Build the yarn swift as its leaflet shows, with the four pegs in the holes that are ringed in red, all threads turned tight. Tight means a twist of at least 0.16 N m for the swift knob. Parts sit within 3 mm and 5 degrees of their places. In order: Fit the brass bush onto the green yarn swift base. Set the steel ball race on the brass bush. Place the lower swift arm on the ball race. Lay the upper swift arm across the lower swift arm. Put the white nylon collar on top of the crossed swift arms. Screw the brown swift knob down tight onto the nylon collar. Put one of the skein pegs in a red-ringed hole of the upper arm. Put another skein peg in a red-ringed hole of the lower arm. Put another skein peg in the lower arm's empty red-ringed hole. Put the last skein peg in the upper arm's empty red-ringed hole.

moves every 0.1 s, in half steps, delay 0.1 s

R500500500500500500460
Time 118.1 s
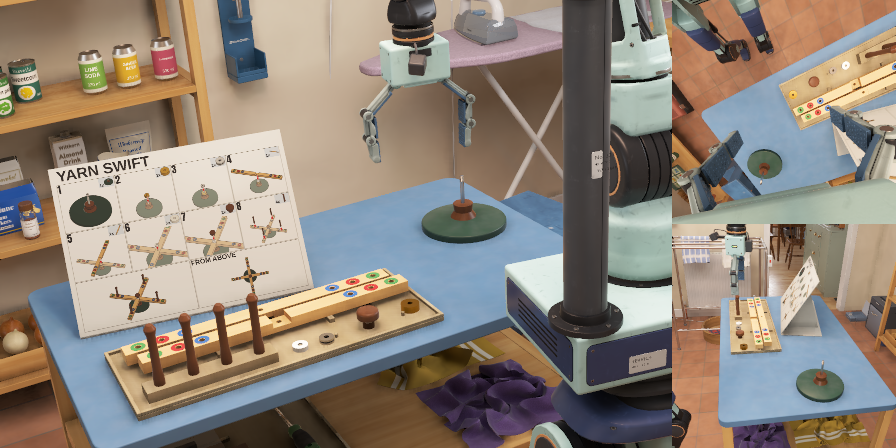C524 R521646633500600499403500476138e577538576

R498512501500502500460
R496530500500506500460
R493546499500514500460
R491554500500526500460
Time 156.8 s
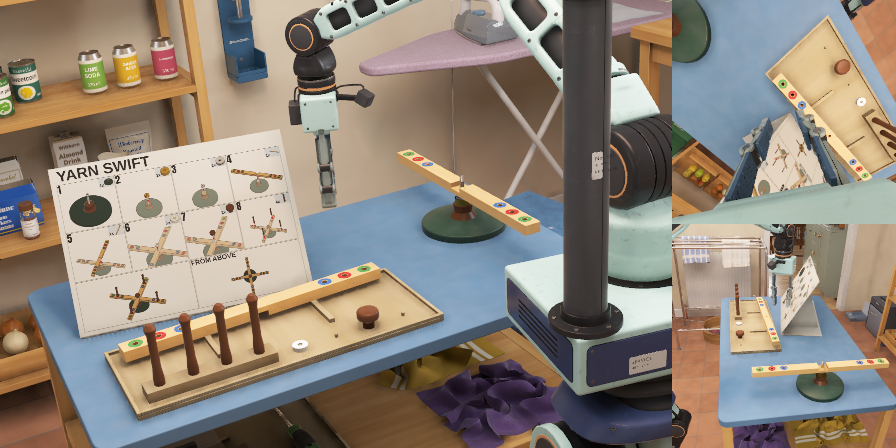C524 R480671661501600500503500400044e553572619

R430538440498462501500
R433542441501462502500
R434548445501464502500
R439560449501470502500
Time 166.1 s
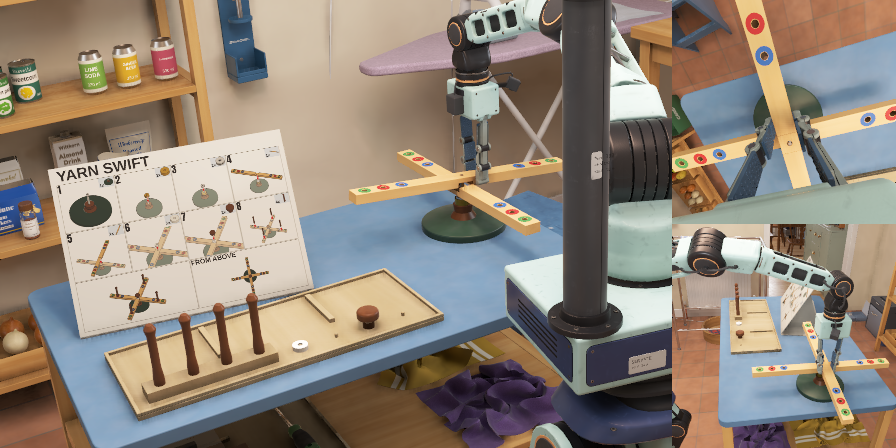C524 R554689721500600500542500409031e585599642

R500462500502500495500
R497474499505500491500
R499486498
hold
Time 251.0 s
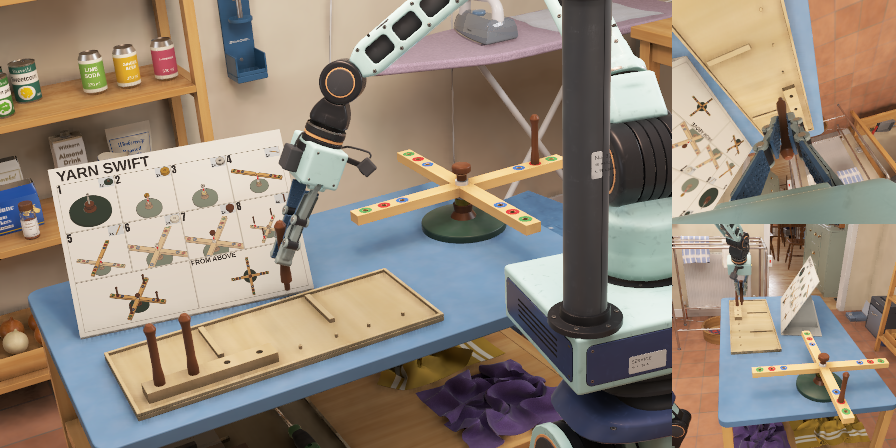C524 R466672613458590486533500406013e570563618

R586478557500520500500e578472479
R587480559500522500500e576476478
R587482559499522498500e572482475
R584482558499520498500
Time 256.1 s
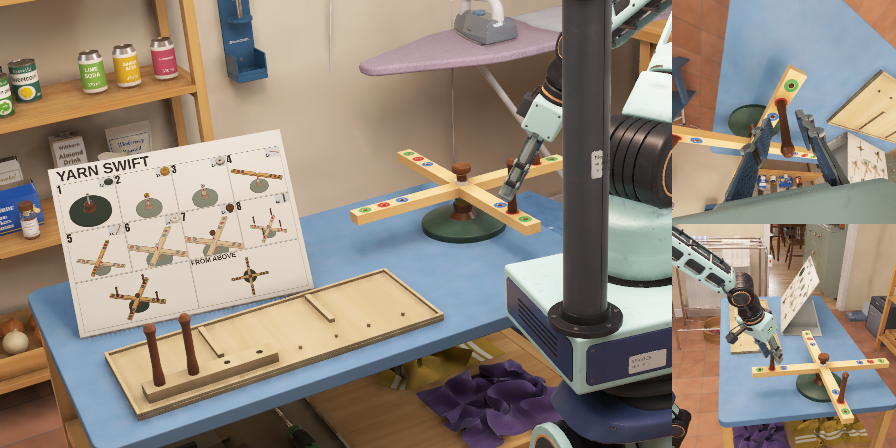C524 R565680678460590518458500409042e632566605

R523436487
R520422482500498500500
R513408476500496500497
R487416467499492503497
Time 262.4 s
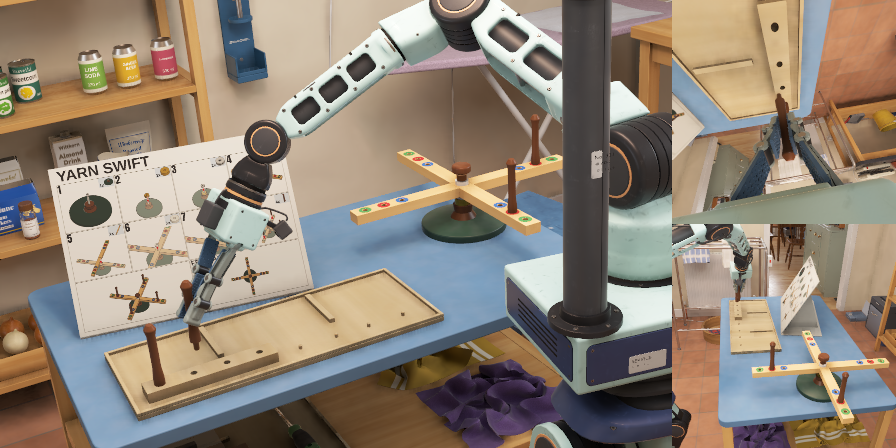C524 R429684594450581469553501415013e540588624

R550458587498520501500
R553468590499526498500
R553472590499530498500
R553476590500532500500
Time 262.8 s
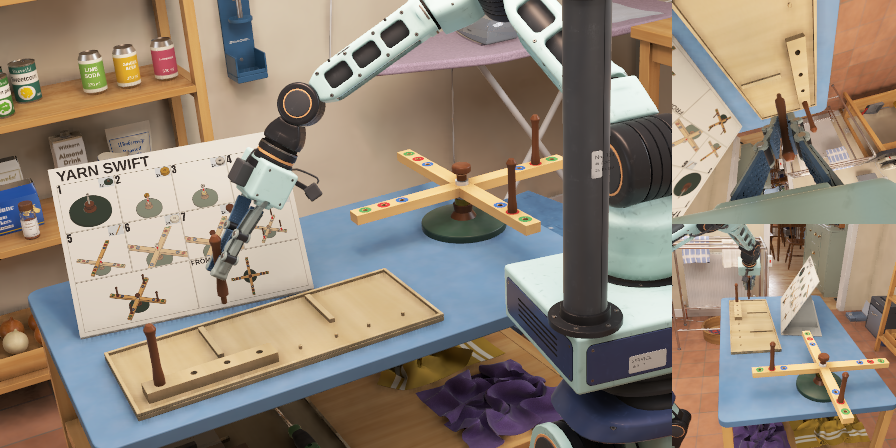C524 R439676611446581476540500408013e555579626

R555478594500534500500
R555480594500534500500
R552482593500532500500
R553484594500532500500
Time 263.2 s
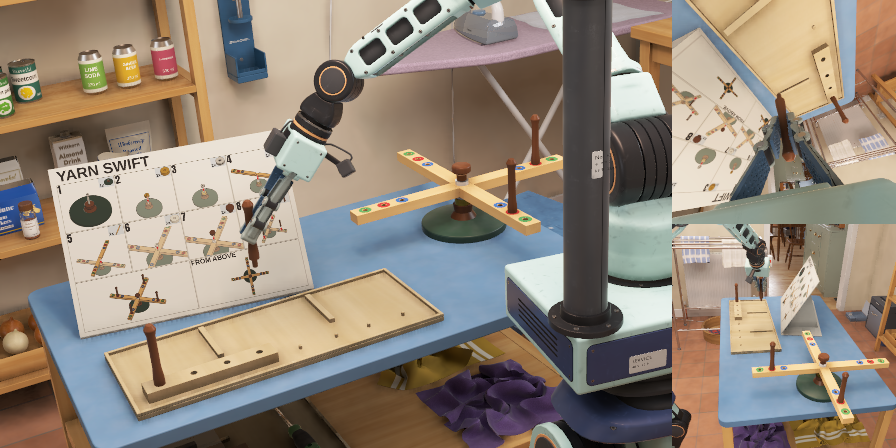C524 R452671633441581492513500401013e567571624

R556482595500534500500
R557482593501534497500
R555484594501534497500
R553486594500534500500
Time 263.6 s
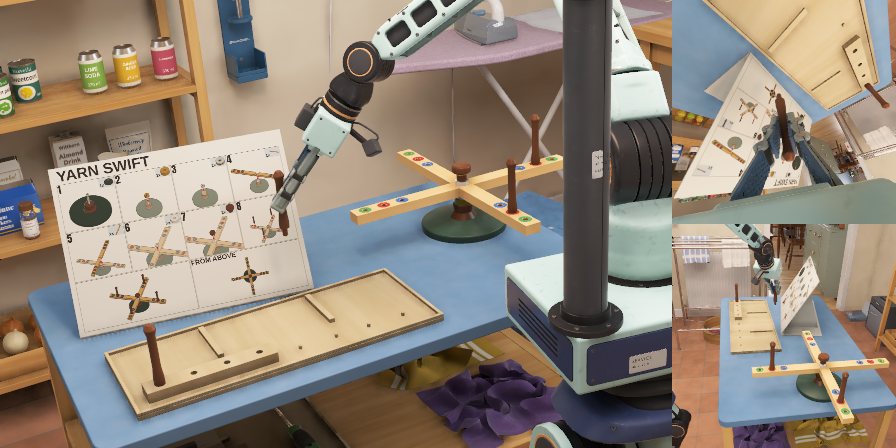C524 R464667653442581507488500401013e574565621

R556486595501534502500
R557486593500532500500
R557486593502532499500
R555486594502534499500
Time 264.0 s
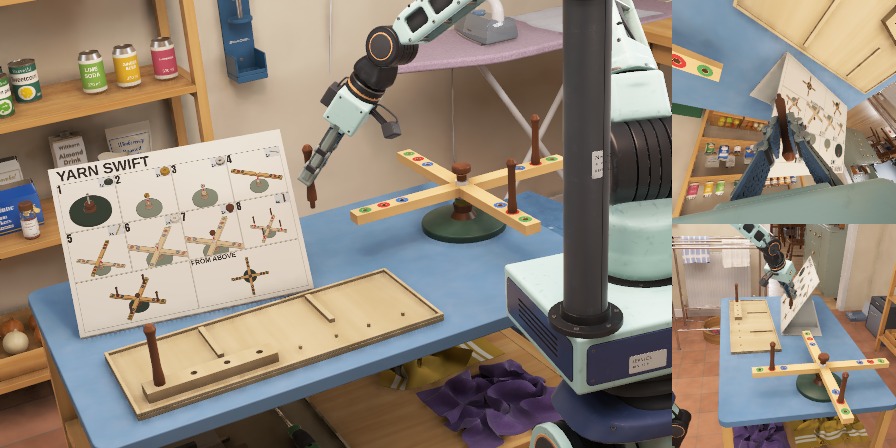C524 R477664674445581521464499407013e578562619

R557488593500534500500
R557488595500534500500
R557488595502534499500
R555488594502534499500
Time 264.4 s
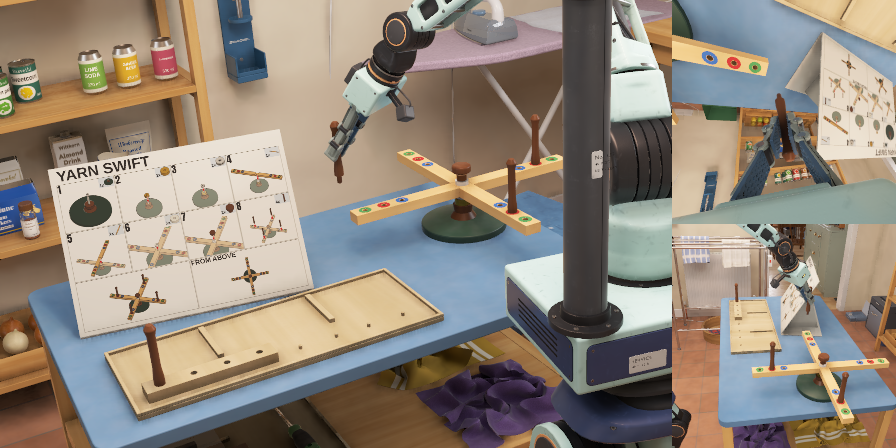C524 R489661694452581534442499419013e578561618

R556490595502534499500
R557492595502534499500
R558494592500534500500
R557494593500534500500
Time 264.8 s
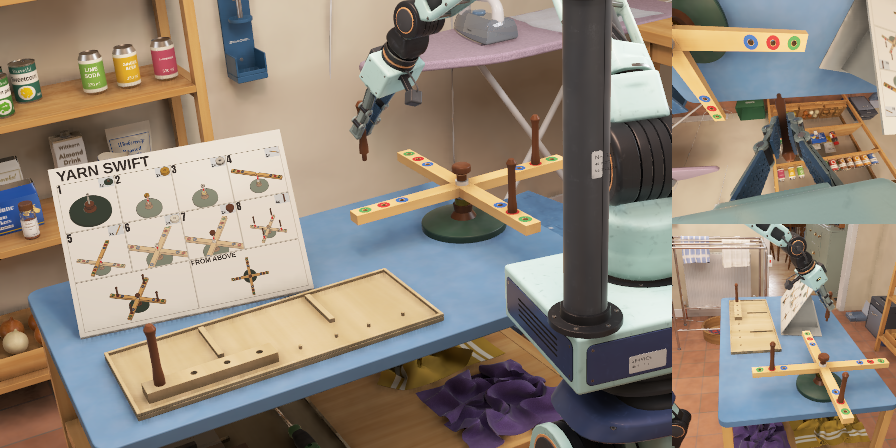C524 R502659715462581545423500436013e575563619

R557496595502534499500
R557500595502534499500
R557504595502532499500
R557510593502528499500
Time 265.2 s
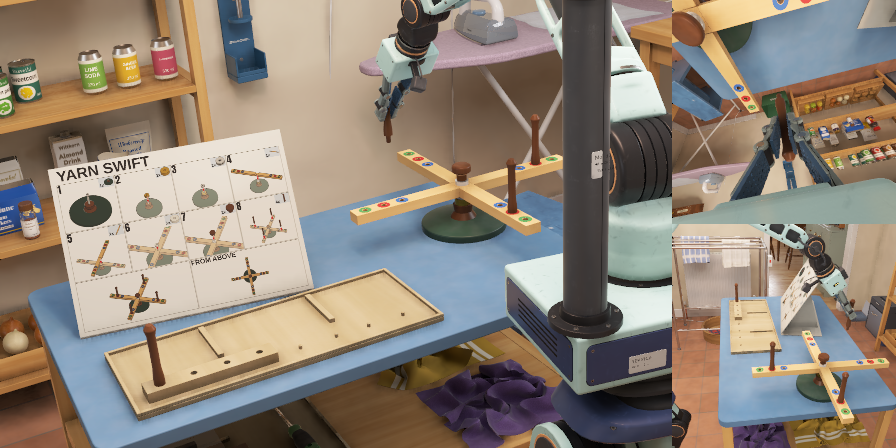C524 R514659735474581552410499457013e570570624

R555520589502522499500
R552532584503516501500
R538550562503510501500
R521558536
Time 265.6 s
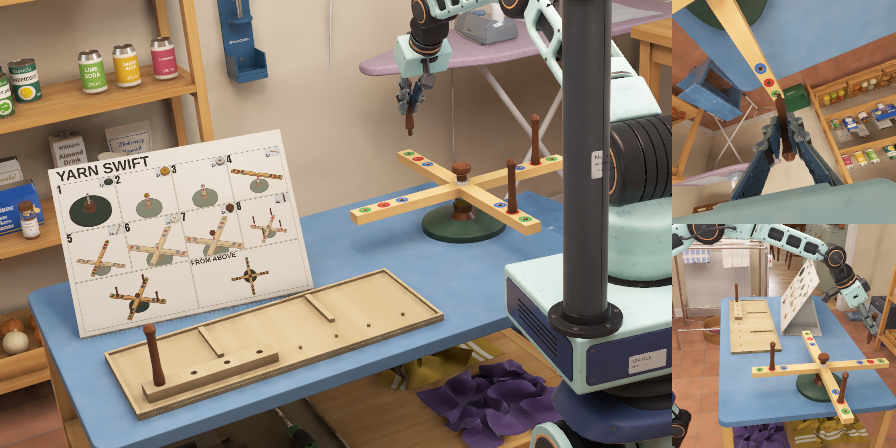C524 R526664754483581556404499471013e568584634

R509552515502502499500
R504534503
R499518498
hold
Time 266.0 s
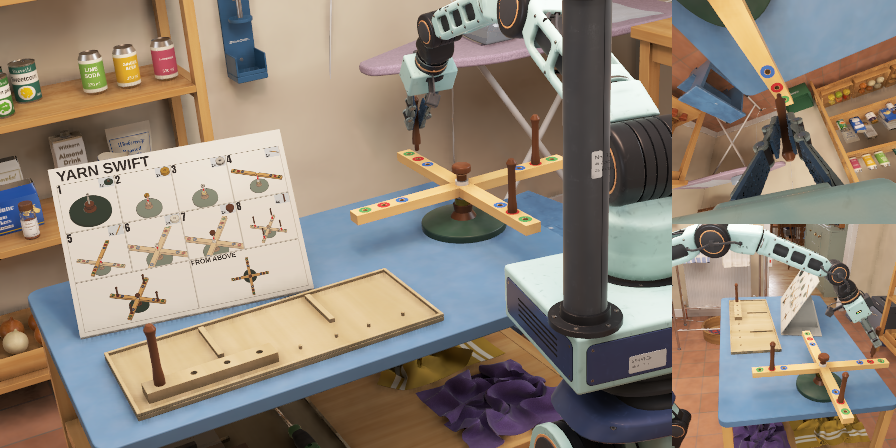C524 R528674757484581556404500472013e568593638

hold
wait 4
R503510501
R503520501
R503522501
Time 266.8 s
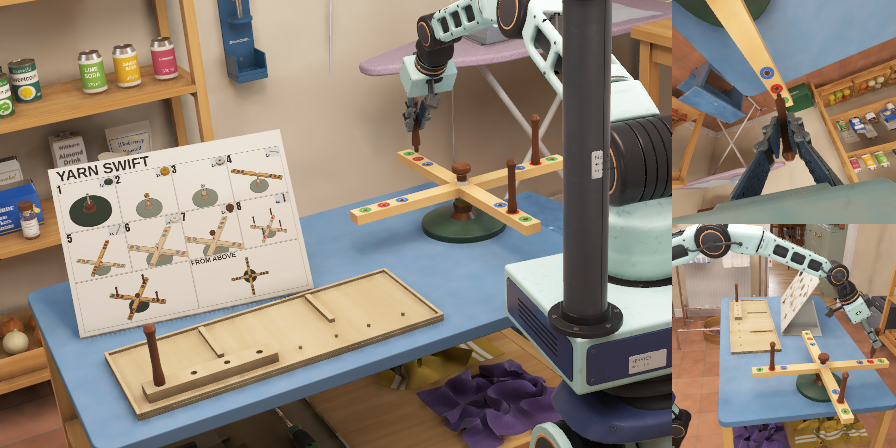C524 R528675757484581556404500472013e568593638

R502518499
R500516500
R500518500
R500518500
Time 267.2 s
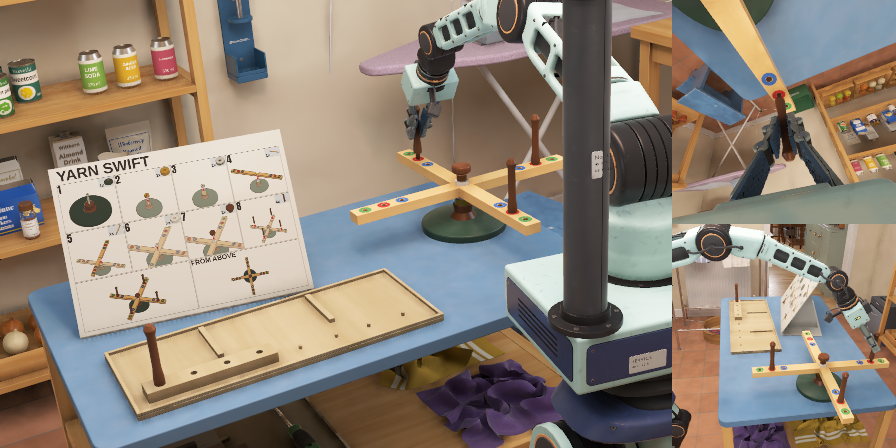C524 R528679757484581556404500472013e568595638

R500516500
R500510500
hold
hold
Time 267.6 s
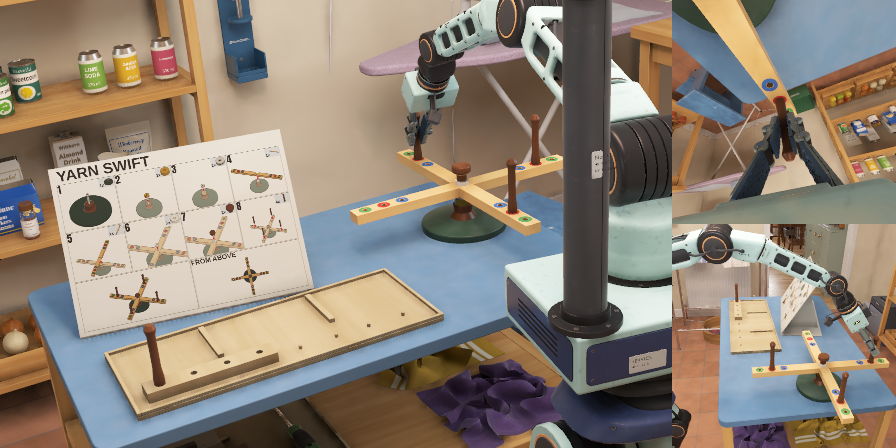C524 R528682757484581556404500472013e568597639

R500500500500500500529
hold
hold
hold
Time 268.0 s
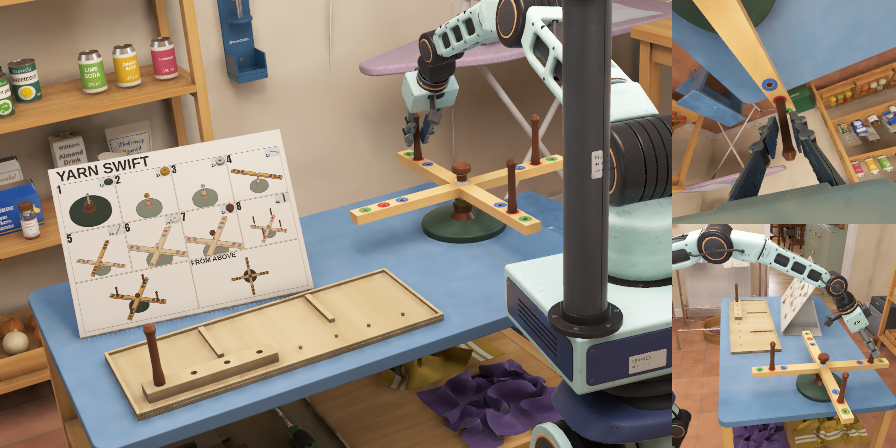C524 R528682757484581556404500472023e568597639

hold
hold
R499498498
R502484490
R506466480e514458487
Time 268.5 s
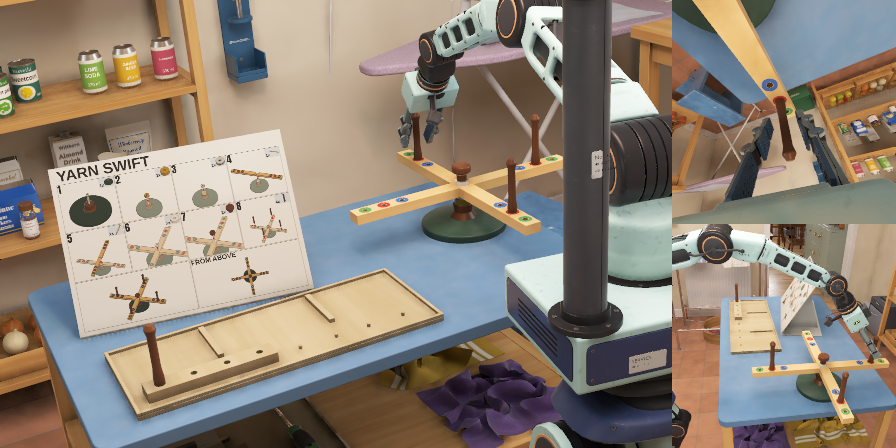C524 R528682757484581556404500472042e568597639

R509448472
R508444461
R502446439500496500500
R495454418497492499497
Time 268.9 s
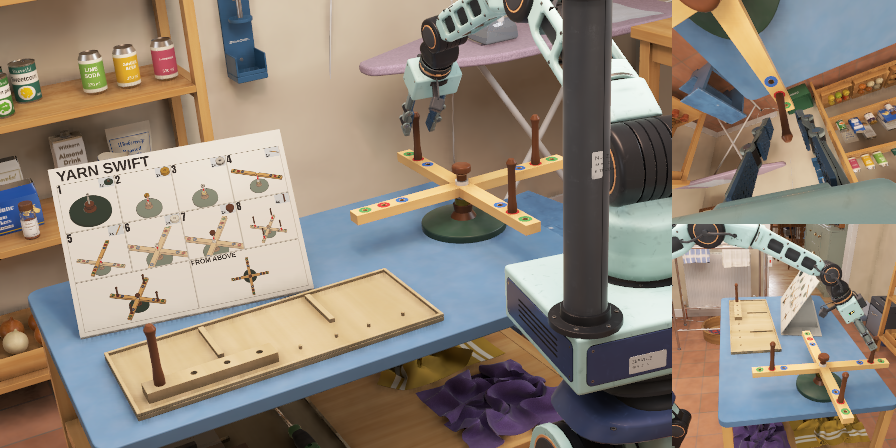C524 R530672751483581557404500472042e570584634

R480468406497486499497
R468484403497482499500
R458496400495478498500
R451498404495474498500
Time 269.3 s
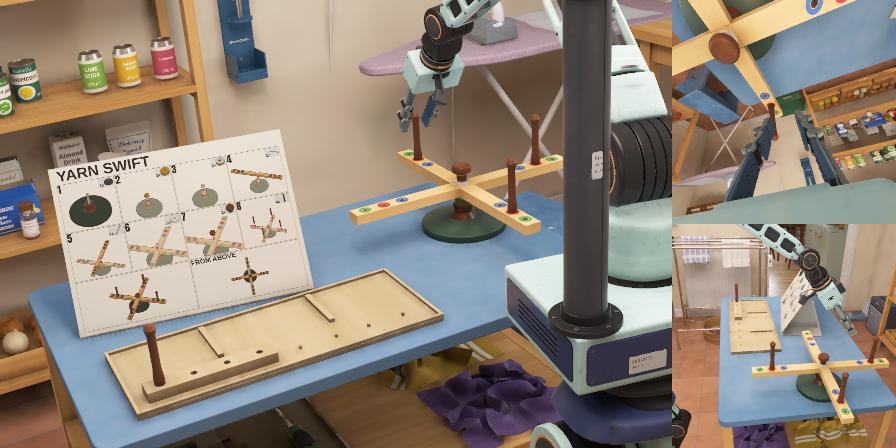C524 R526665731478581555407500464039e573567622

R450500407495472498500
R448502407496472497500
R445502406496472497500
R442502408495472498500
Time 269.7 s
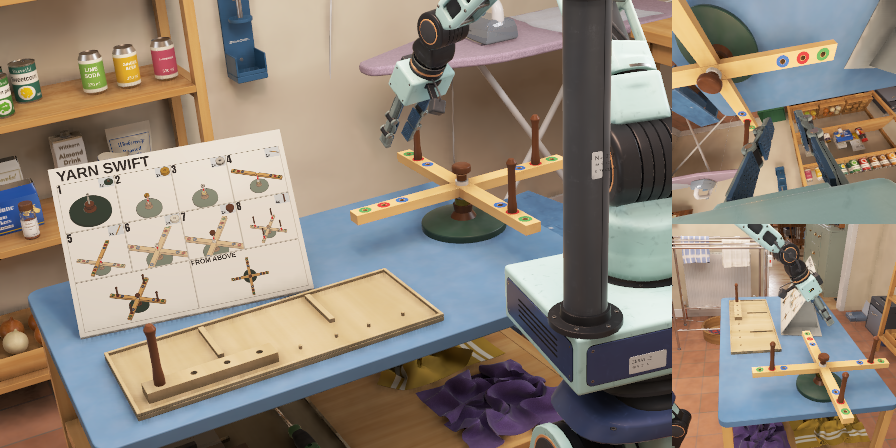C524 R515665711470582548416500446039e576559614

R442504410495472498500
R442504408496472497500
R440504409497472499500
R440504409497472499500
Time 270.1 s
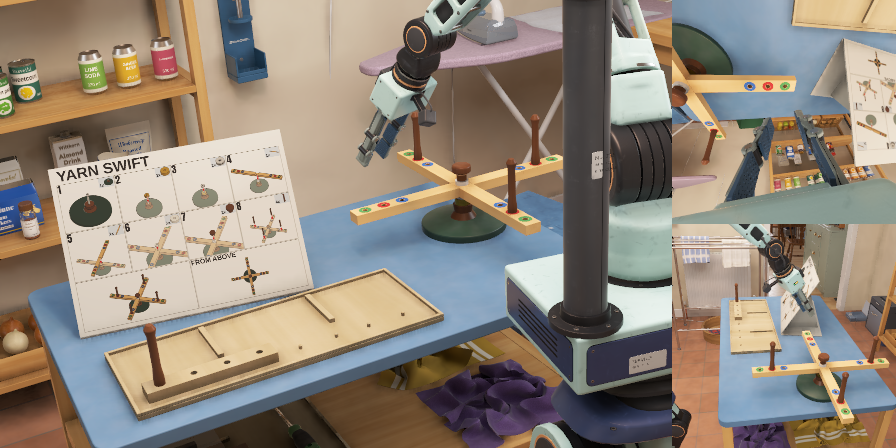C524 R504665693463584540427501432039e576554609

R441504413496474497500
R439504412496472497500
R436506411496472497500
R440506413496472497500
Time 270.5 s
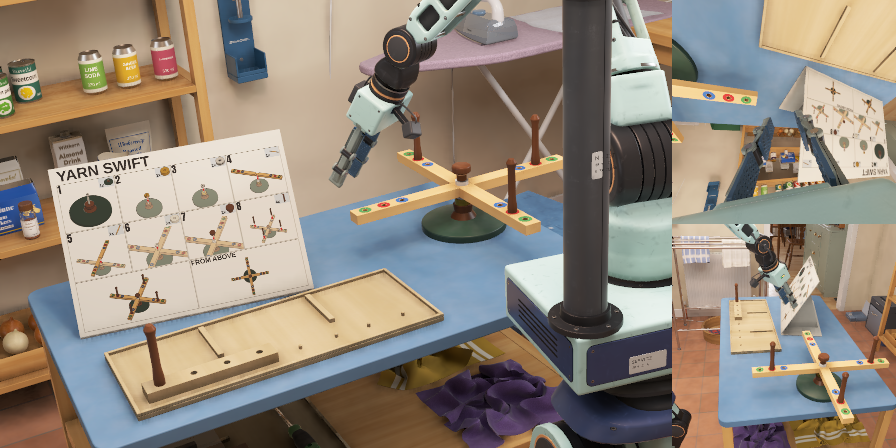C524 R489666671457585530445501417039e574553606

R437506412496472497500
R437506412499472498500
R437506412499474498500
R437506412498474496500
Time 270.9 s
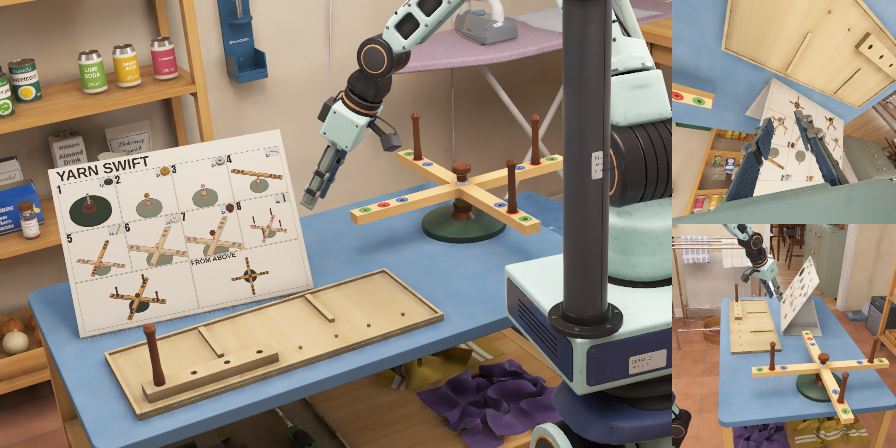C524 R476667652453586519463500407039e570553605

R435508413498472496500
R435508413499472498500e470516512
R437508417499474498500e468518511
R436510415499472498500e460520508
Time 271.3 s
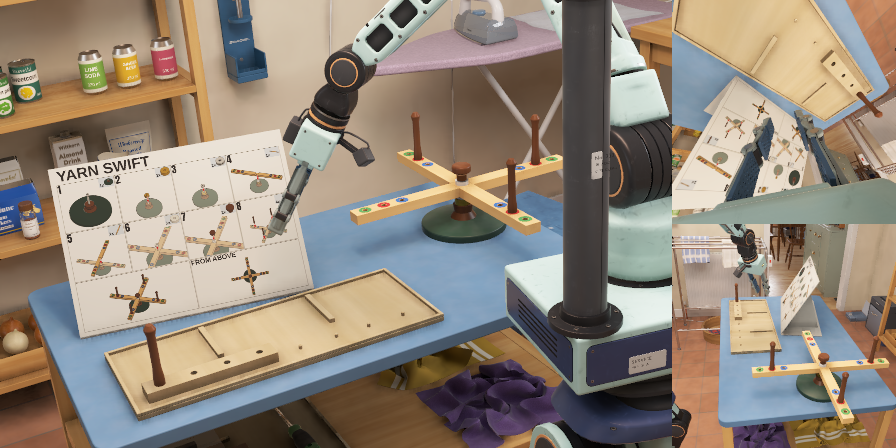C524 R462669633453588509482501402039e562555605

R433510414499472498500e453524504
R434512416498472496500e451526503
R435512418499474498500e448530502
R433514419499474498500e445532499
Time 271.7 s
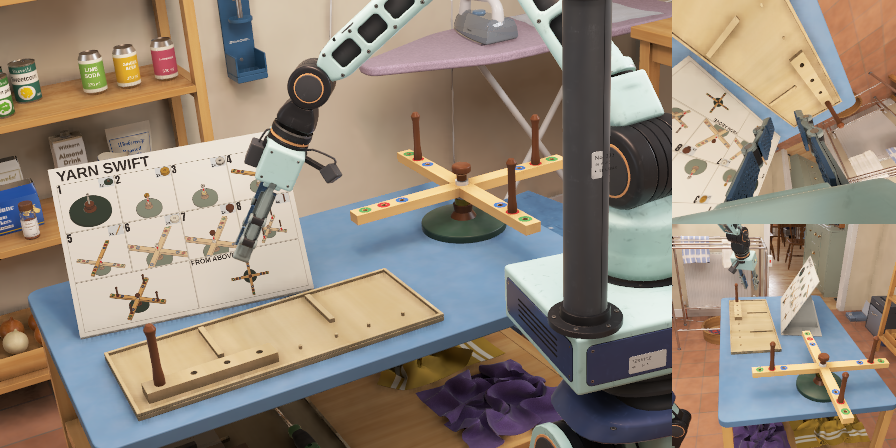C524 R448671615454589499503500400039e552560606

R433518419501476497500e440536495
R432522421501478497500e438538489
R431528424500484500500
R432534430500488500500
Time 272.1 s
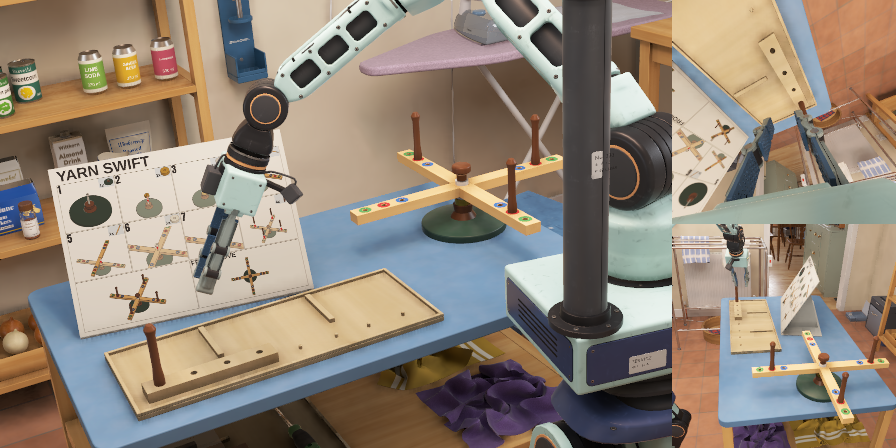C524 R433675597457590491522500402039e539568605

R444542447
R457544465501498502500
R473538484
R484528494499500503500
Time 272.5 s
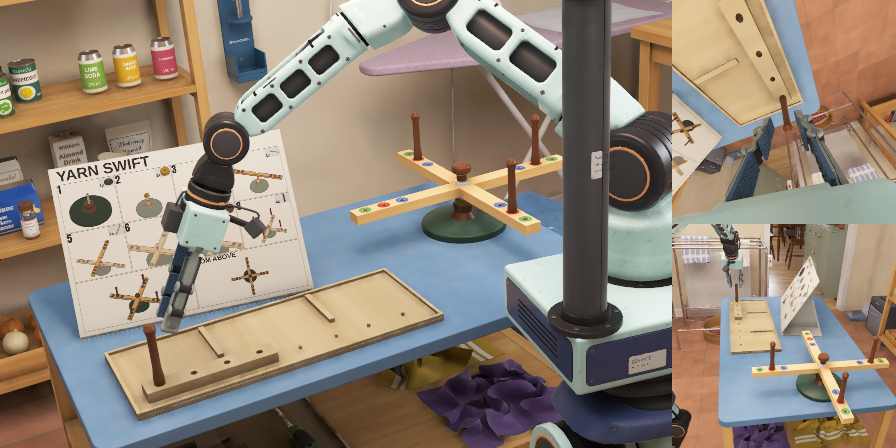C524 R420684585459590488527500404039e526577601

R493514499
R498504501
hold
hold
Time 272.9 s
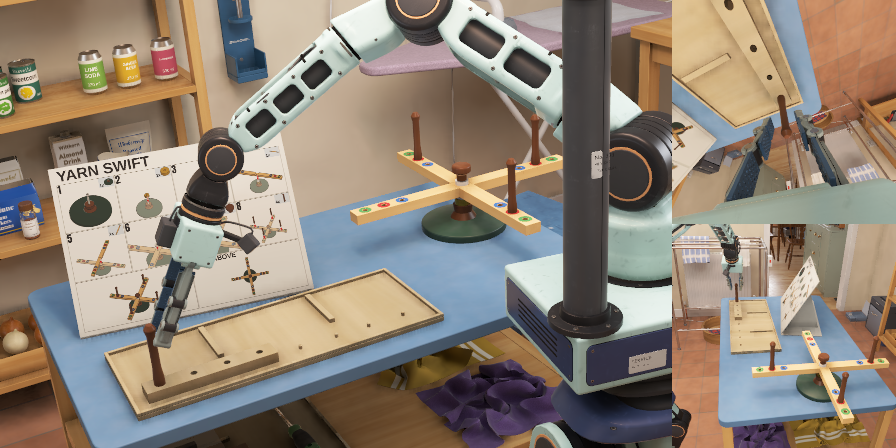C524 R418688584458590488527500404039e523580600

hold
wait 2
R496512500
R490526498
R485536496
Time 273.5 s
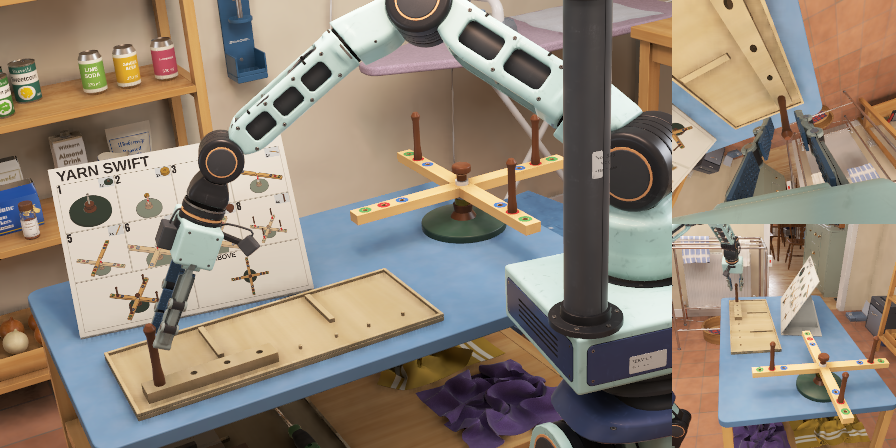C524 R418689585458590488527500404039e523580600

R482536495
R485532496
R488526497
R492516497
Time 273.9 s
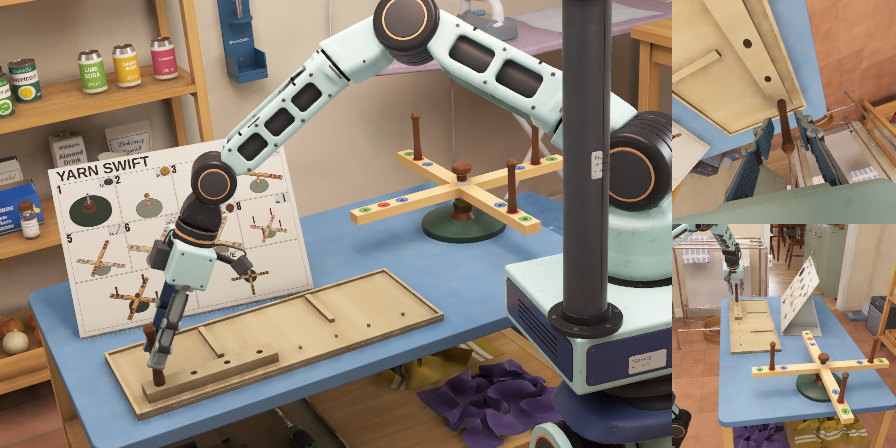C524 R414696584458590488527500404039e518586600

hold
hold
R500500500500500500461
R500500500
hold
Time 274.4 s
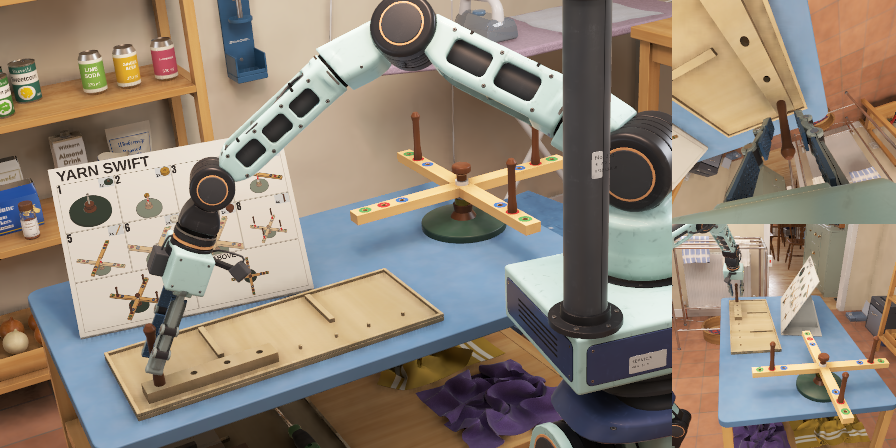C524 R413698583458590488527500404039e517588599

hold
hold
hold
hold
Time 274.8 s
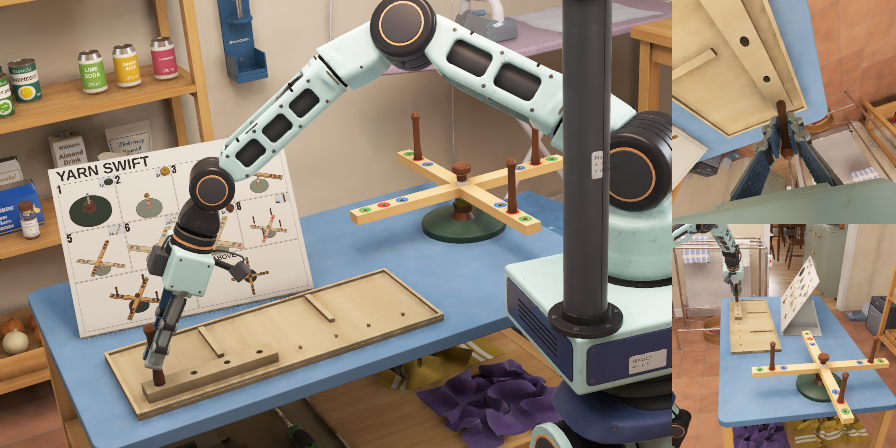C524 R413698583458590488527500404013e517588599

hold
R500480500
R504458503
R513436514
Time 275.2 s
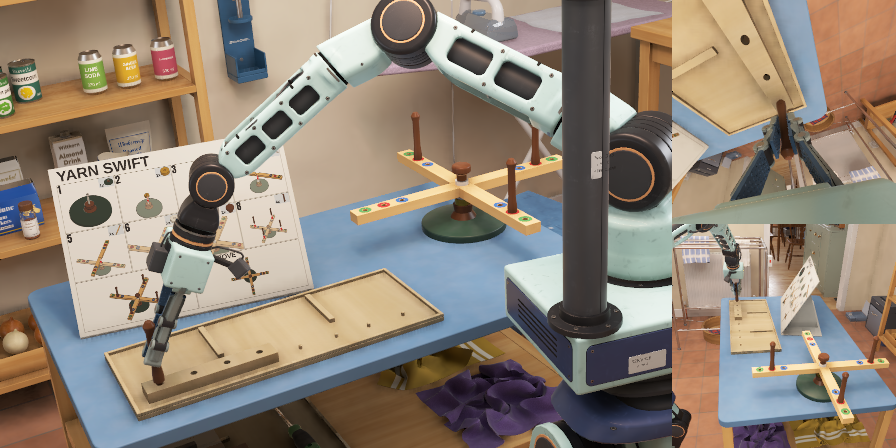C524 R413697583458590488527500404013e518587599

R524428528500502500500
R541432549500508500500
R556442567500512500500
R562454577499516498500
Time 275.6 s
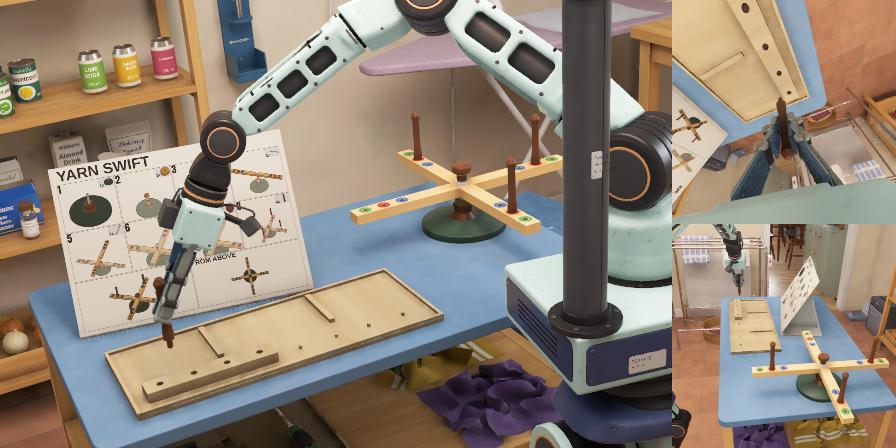C524 R420681591456589490523501403013e526577601

R564462580499518498500
R565468582499520498500
R567470581499520498500
R566474584499520498500e560470514
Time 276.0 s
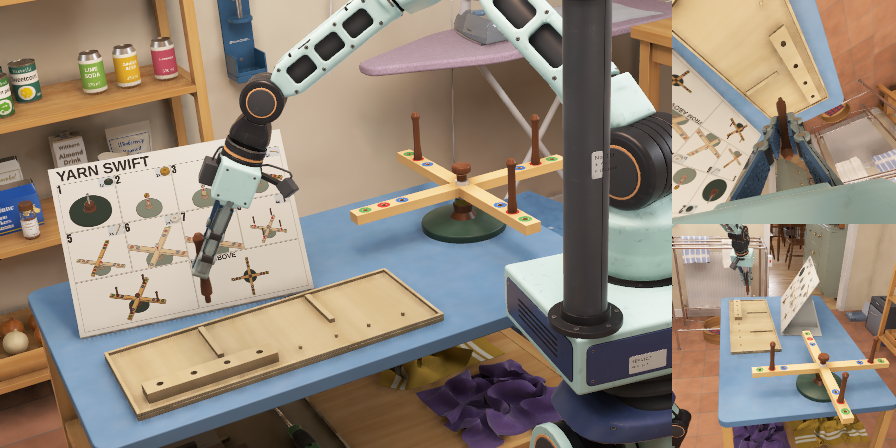C524 R435672609456590496509500400013e540567605

R566476584500522500500e557474513
R567478586500522500500
R568478585501520497500
R568480583501520497500
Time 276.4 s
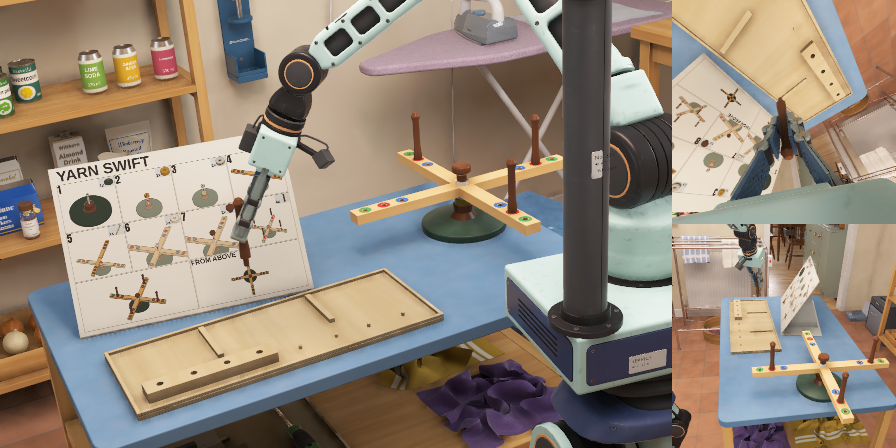C524 R449667627455589503493500400013e553560608

R568482585500522500500
R569482587500522500500
R567484588499520498500
R567484586499520498500
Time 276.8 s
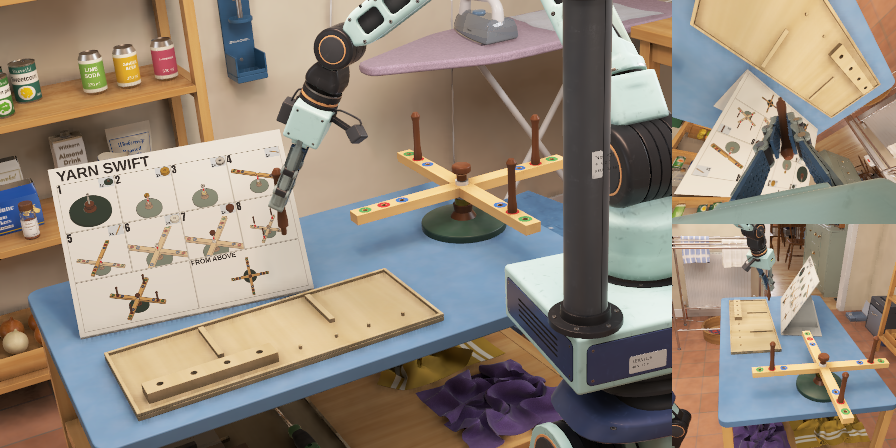C524 R463663644456590509479500402013e564556609

R567486588500522500500
R569488587502522499500
R569492587502522499500
R567494588500522500500
